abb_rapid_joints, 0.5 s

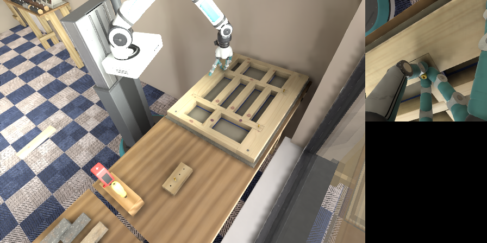R joints -32 44 100 0 35 42, 521 290 68, 0 0 -100, 99 -17 0, 2, tips 0 -9 147, 107 -35 134, 4 5 147, -7 9 148, -110 -36 132. Torso joints 732. Base. Camera 782 -794 900, -32 55 -77, 92 37 -11
MoveAbsJ [-32.1,44.0,100.2,0.1,35.5,41.7], vmax, fine, tool0;
g_MoveTo 1.8;
Set_thumb [0.0,-8.8,146.9];
Set_index [107.1,-35.2,133.9];
Set_middle [4.5,5.3,147.3];
Set_ring [-6.6,8.7,147.6];
Set_little [-110.0,-35.9,131.8];
Set_torso [731.9];
Set_base [0.0,0.0,0.0];

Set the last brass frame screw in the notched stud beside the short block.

g_MoveTo 15.9;
Set_thumb [0.0,-15.7,146.9];
Set_index [110.1,-35.9,131.3];
Set_middle [10.0,12.8,147.1];
Set_ring [-9.4,12.8,147.6];
Set_little [-111.5,-35.9,130.3];
